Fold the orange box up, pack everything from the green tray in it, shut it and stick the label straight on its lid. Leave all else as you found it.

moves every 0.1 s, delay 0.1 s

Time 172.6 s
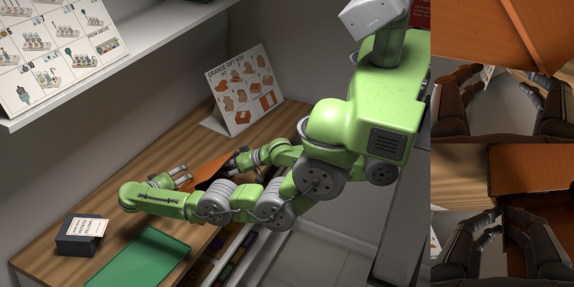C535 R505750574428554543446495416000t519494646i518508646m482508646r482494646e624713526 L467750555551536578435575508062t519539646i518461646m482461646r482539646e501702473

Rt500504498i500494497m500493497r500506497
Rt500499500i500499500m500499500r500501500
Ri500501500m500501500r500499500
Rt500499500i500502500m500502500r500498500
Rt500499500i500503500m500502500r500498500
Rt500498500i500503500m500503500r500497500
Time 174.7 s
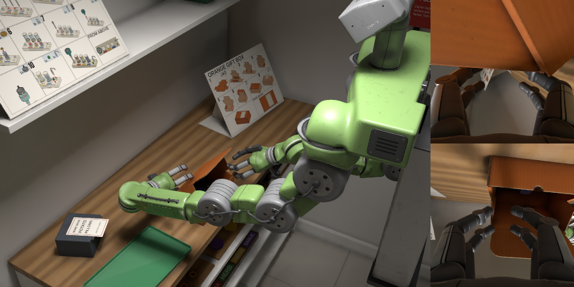C535 R515739560428556541459514410028t519478646i518522646m482522647r482478647e637711530 L467750555551536578435576508062t519539646i518461647m482461646r482539646e500703473

R498484474520481485500
R496484476520481485500
R494485478519481485500
R492485480519481485500
R490484482519481486500
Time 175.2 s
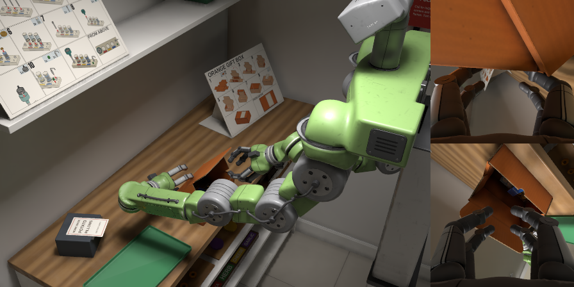C535 R513731546431561538502554416028t519478646i518522646m482522647r482478647e630710536 L467750555551536578435576508063t519539646i518461647m482461646r482539646e500703473

R487485483519481486500
R485485485520481485500 Li500501499
R483485487520481485500
R481484488519480486500
R485487491514485489500
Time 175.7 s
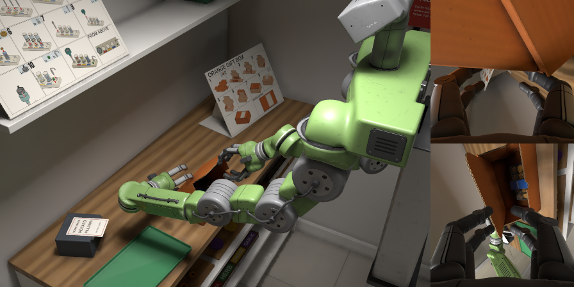C535 R506723538435566538545574449028t519478646i518522646m482522647r482478647e616709535 L467750555551536578435576508062t519539646i518461646m482461646r482539646e501703473

R493493495507493495500
Li500500501
hold
hold
hold
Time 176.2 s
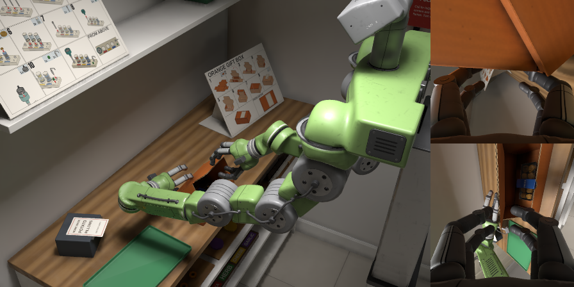C535 R501720535436567538558574466028t519478646i518522646m482522647r482478647e609708533 L467750555551536578435576508062t519539646i518461647m482461646r482539646e501703473

R501500500
R501501501
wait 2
Li500501500
hold
R500500501
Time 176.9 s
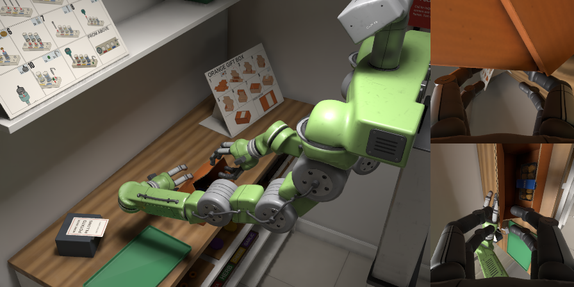C535 R501720536436567538558574466028t519478646i518522646m482522647r482478647e610708533 L467750555551536578435576508062t519539646i518461647m482461646r482539646e501703473

R494504507499499498500e493503497
R488509514497499495500e484507495 Le500500500
R486512514e485507496
R488513509e489505498 Le499499500
R494508504
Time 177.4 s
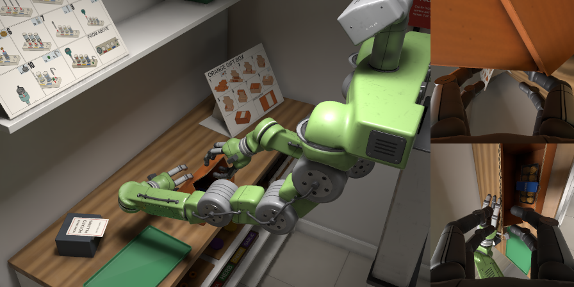C535 R496725541439571535561571465028t519478646i518522646m482522647r482478647e605710531 L467750555551536578435576508062t519539646i518461647m482461646r482539646e501703473

L502499500500500501500i500501499
hold
hold
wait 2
Rt500504501i500495500m500494500r500506500
hold
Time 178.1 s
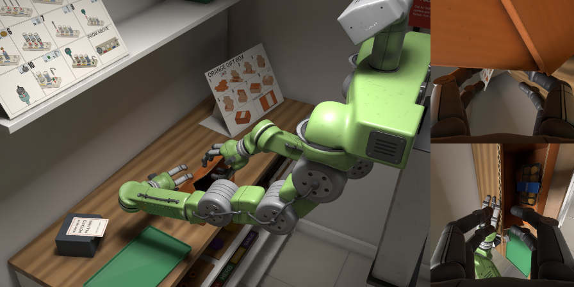C535 R495726541439571535561571465028t519478646i518522646m482522647r482478647e604711531 L467750555551537578435575508062t519539646i518461646m482461646r482539646e501703473

Rt500504500 Li500500501
Rt500506500i500495500m500494500r500506500
Rt500506500i500495500m500494500r500506500
Ri500495500m500494500r500506500
R501500500t500505500i500495500m500494500r500506500
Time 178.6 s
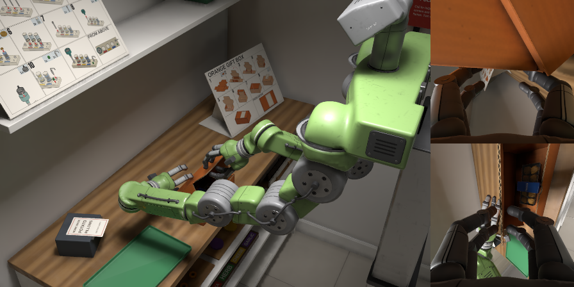C535 R495726541439571535561571465013t519486647i518515647m482514647r482486647e604711531 L467750555551537578435575508062t519539646i518461647m482461646r482539646e501703473

Rt500506500i500495500m500494500r500506500
Rt500506500i500495500m500494500r500506500
Rt500506500i500495500r500501500
Rt500500499i500495500m500499499r500500499
Rt500507496i500492496m500488494r500512494
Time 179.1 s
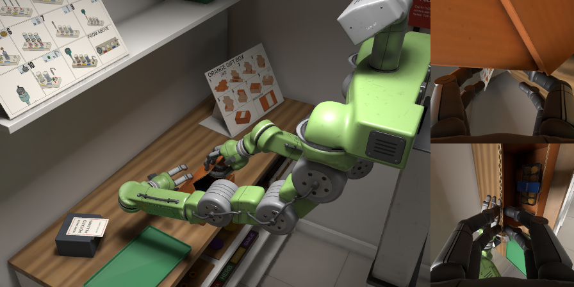C535 R495726541439571535561571465000t519492648i518509647m482508648r482492648e604711531 L467750555551537578435575508062t519539646i518461647m482461646r482539646e501703473

Rt500519489i500476486m500472484r500528484
Rt500529482i500464474m500461472r500541472
Rt500530480i500462471m500458468r500542468
Rr500541469 Li500501500
R502501498503500505500t500528481i500462471
R504504497507501513500 L501499499
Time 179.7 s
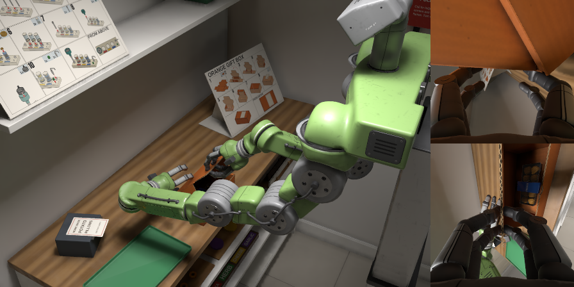C535 R495726541439571535561571465000t519494646i518506646m482506647r482494646e604711531 L467750555551537578435575508063t519539646i518461647m482461646r482539646e501703473

R506506497511501518500
R507506498512500520500
R506507498512500521500
R505507498513500521500 Li500501499
R505508498513500521500
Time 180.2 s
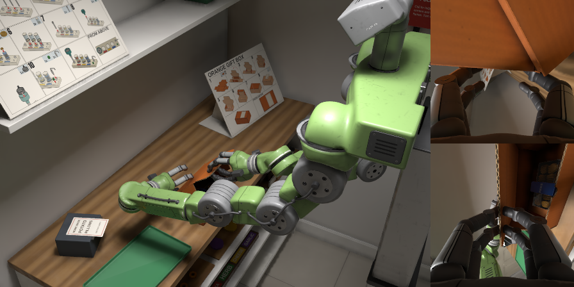C535 R497728541422542546536591479000t519494646i518506645m482506646r482494646e617718536 L467750555551537578435575508062t519539646i518461647m482461646r482539646e501703473

R505509498512500522500i500463473m500460470r500542468 Li500500499
R504509497512499522500 Li500499500
R503510497513499522500
R503511498513500522500 Li500499501
R502512498513500521500
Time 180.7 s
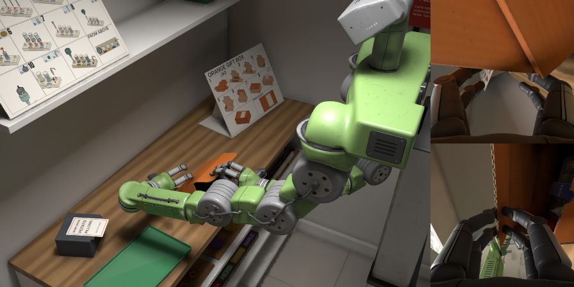C535 R498732540414499551500600500000t519493646i518506645m482505646r482493647e623725540 L467750555551537578435575508062t519539646i518461646m482461646r482539646e501703473

R501514498510499517500
R500516499505499510500
R499517500501500502500
R498518501498500496500i500465475m500461471r500543467 Lt500498501
R498515502496500494500 Lt500496501
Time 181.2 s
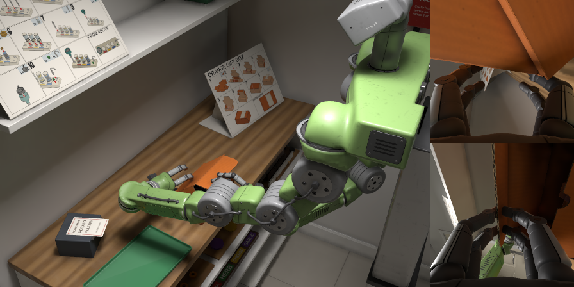C535 R499739539417473548477596514000t519493646i518505645m482505646r482493647e618731537 L467750555551537578434575508066t518542646i518460647m482461646r482539646e501703473

Lt500494500
Ri500463473m500460469r500541468 Lt500493500
Lt500492499
hold
R499502501 Lt501492499
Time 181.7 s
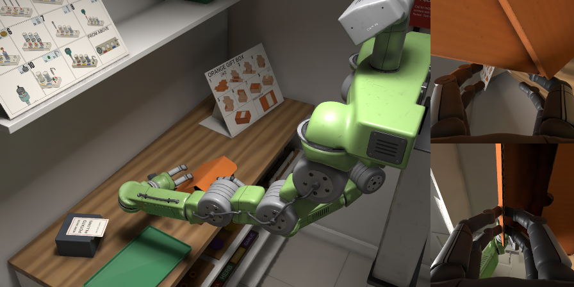C535 R498743539416478549481598511000t519494645i518506645m482506646r482494646e618731537 L467750555551537578434575508066t518542647i518460647m482461646r482539646e501703473

R499502501499499498500t500515492i500479488m500477487r500523487 Lt501492499
R500503500498499497500t500500501i500499500m500499500r500501500 Lt501491499
R500505500497500495500t500499500i500501500m500501500r500499500
R499508501496500494500t500499500i500501500m500501500r500499500 Lt501490499
R499509501496500494500t500499499i500501499m500501499r500499499
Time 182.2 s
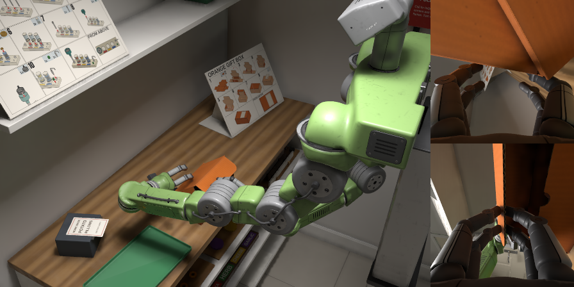C535 R498744539415482549484598509000t519492647i518508646m482508648r482492647e619731538 L467750555551537578434575508065t518541647i518460647m482461646r482539646e501703473

R500511501496500493500t500499499i500502499m500502499r500499499
R500511501495500492500t500492500i500509500m500510499r500492499 Lt501491499
R500511500495500491500t500488500i500513500m500514499r500489499
R500510501494500489500t499488500m500511500r500489499
R499508501492500487500t499491499i500505500m500505500r500493499
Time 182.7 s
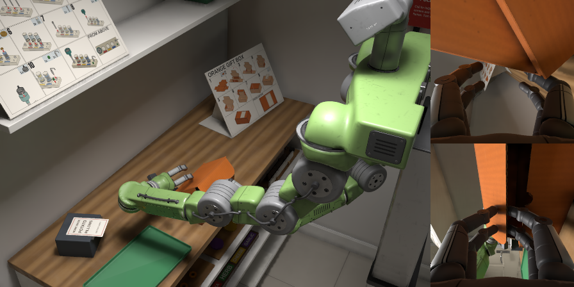C535 R498749540414496550497600502017t519483646i518515646m482516646r482482647e620730538 L467750555551537578434575508062t519539647i518460647m482461646r482539646e501703473

R498507502491500486500t499495500i500501501
R498508502491500485500t500505499i500493499m500493498r500509498
R497507502491500484500t500509499i500495499m500494498r500512498
R496507503491500483500t500510498i500496498m500494498r500514497
R496505502492499487500t500509498i500498499m500496499r500510498 Lt500493499
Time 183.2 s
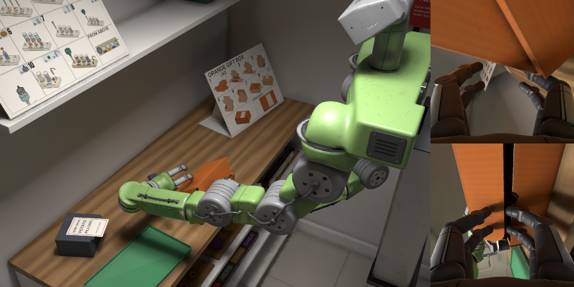C535 R497754540416524549521597488019t518477646i518512644m482513644r482479645e620726538 L467750555551537578434575508062t519539647i518460647m482461646r482539646e501703473

R498503501496499493500t500507499i500497500m500497500r500508499
Rt500506499i500498500m500498500r500507498 Lt499493500
Rt500505499i500498500m500497500r500508498
Rt500504499i500498500r500507498
Rt500499501i500503502m500502502r500501501
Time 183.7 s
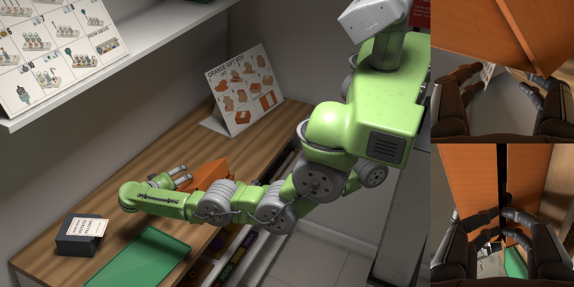C535 R496755541420537547532593482000t518489643i518505641m482506641r482491642e619725536 L467750555551537578434575508062t518538647i518460647m482461646r482539646e501703473

Rt500497501i500504502m500504502r500499501 L503499500500500500500
R500500500t500494502i500509503m500509503r500494502 L503500502502500502500t501494499
R500501500t500490503i500514504m500514504r500489503 L504500504503500504500
R500502500t500490503i500516505m500515505r500488503 L504500504503500505500
Rt500491503i500516505m500515505 L504500504503500505500
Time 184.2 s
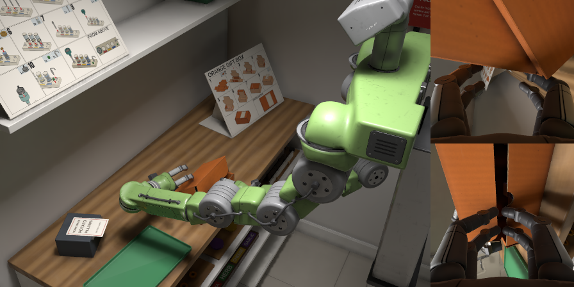C535 R496755541420537547532593482006t518486644i518508642m482509643r482488644e619724536 L467750556550537579431572510062t518538647i518460647m482461646r482539646e502704473

R500503500t500493503i500517505m500515505 L504501504503500505500i500501500
Rt500493502i500519505m500505501 L504502504502500504500t501496499
Ri500518504m500500499 Lt501498499
R499499500499500500500t500495501i500501500m500497499 Lt501500499
Ri500495499 Lt500501500i500502500
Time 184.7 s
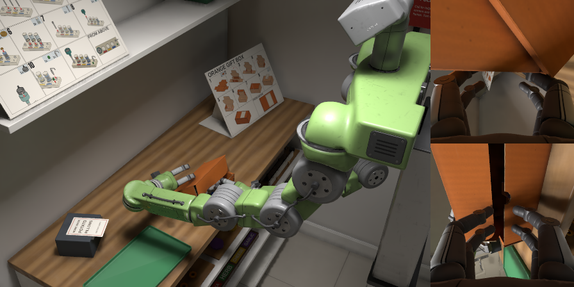C535 R496756541420537547532593482033t518478646i518527648m482524647r482479646e619725536 L468750558547537580426566513058t519534646i518460647m482461646r482539646e504706473

Ri500493499 Lt500502500
R501499500500499500500t500502500i500494498m500495499r500504499 L504502498501500503500t499503501
R503501501500497500500t500507498i500490497m500490497r500509497 L506503496504499508500i500502500
R504502501500497500500t500508498i500490497m500489497r500510497 L507504495507498512500t499503501i500502500
R505501500500498500500t500503499i500494498m500495498r500505498 L508503495508498514500
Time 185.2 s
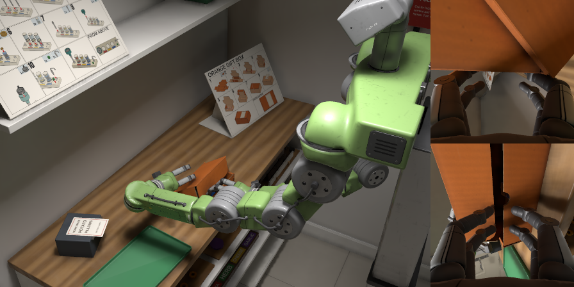C535 R496757541419537546533593482023t518481646i518521646m482518646r482482646e620725536 L468750557545537582423562514061t519537646i518460647m482461646r482539646e507708471

R505501499t500492502i500504502m500507502r500493502 L508503496507499514500
R504501499500499500500t500489504r500491503 L507505496507499514500
R503501499t500489503 L505505497506500510500
R501500499t500490503 L504504498503500505500
Rt500491502
